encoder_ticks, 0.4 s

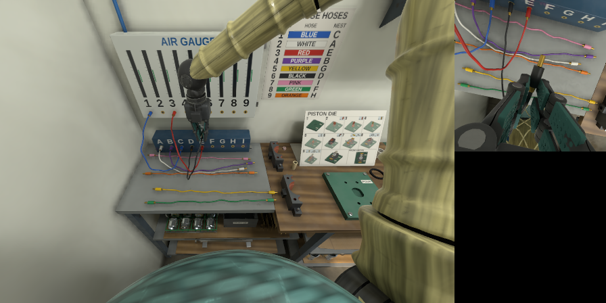R joints 142 17 41 111 -48 -54 74, 657 -18 1155, 5 -1 -100, -24 -97 0, 13. Torso joints 712. Base. Camera 130 -16 1564, 70 -14 -70, -19 -98 0
3660,2236,2519,3316,1499,1430,2889,13,712,0,0,2048

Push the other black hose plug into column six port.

3600,2255,2514,3190,1487,1376,2766,0,712,0,0,2048
